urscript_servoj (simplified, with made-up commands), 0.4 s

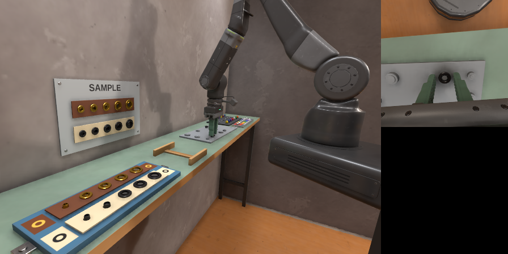R joints -23 49 101 0 30 -8, 479 109 30, 0 0 -100, -53 85 0, 32. Torso joints 494. Base. Camera -217 654 244, 83 -51 -22, -51 -86 5
servoj([-0.4058, 0.8605, 1.7661, -0.0007, 0.5185, -0.1481])
rq_move(181)
set_torso([0.494])
set_base([0.000, 0.000, 0.0000])

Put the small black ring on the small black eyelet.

servoj([-0.4051, 0.8680, 1.7639, -0.0010, 0.5129, -0.1489])
set_base([0.000, 0.000, 0.0001])
